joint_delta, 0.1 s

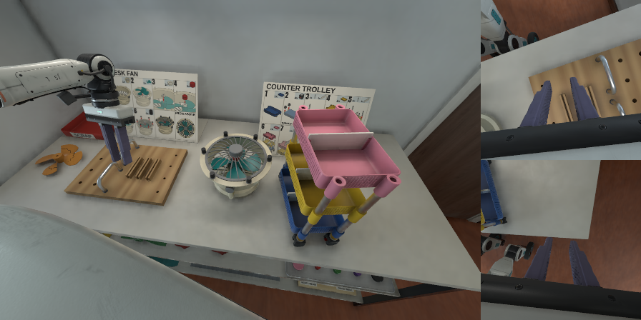R joints 118 53 -107 72 -76 100 8, 519 -401 344, 0 0 -100, 18 -98 0, 32. L joints 96 74 -107 75 -80 101 4, 358 531 169, -35 -10 -93, -9 99 -7, 36. Torso joints 371. Base. Head 23 48. Camera 143 31 598, 62 26 -74, 39 -92 0

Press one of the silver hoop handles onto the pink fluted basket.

R500500500499500500500500 L468493489403490487456500 B500500500
